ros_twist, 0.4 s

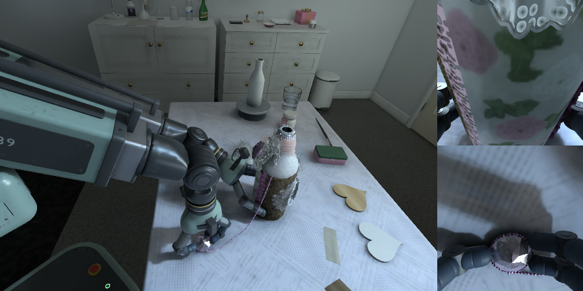R 362 -402 751, 2 0 -100, 97 -25 2, 31, tips 0 -25 130, 12 23 130, -12 23 131. L 556 -455 792, 19 -90 -39, -98 -21 0, 88, tips 0 54 146, 12 -51 147, -12 -51 147. Camera 137 -611 1274, 63 49 -60, 64 -77 4

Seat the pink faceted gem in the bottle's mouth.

right_twist: {linear: {x: 0.000, y: 0.000, z: 0.000}, angular: {x: 0.00, y: 0.00, z: 0.00}}
right_gripper: {position: 0.031}
right_thumb: {thumb_x: 0.000, thumb_y: -0.007, thumb_z: -0.002}
right_index: {index_x: 0.000, index_y: 0.013, index_z: -0.002}
right_middle: {middle_x: 0.000, middle_y: 0.012, middle_z: -0.001}
left_twist: {linear: {x: 0.000, y: 0.000, z: 0.000}, angular: {x: 0.00, y: 0.00, z: 0.00}}
left_gripper: {position: 0.073}
left_thumb: {thumb_x: 0.000, thumb_y: 0.000, thumb_z: 0.000}
left_index: {index_x: 0.000, index_y: 0.000, index_z: 0.000}
left_middle: {middle_x: 0.000, middle_y: 0.000, middle_z: 0.000}
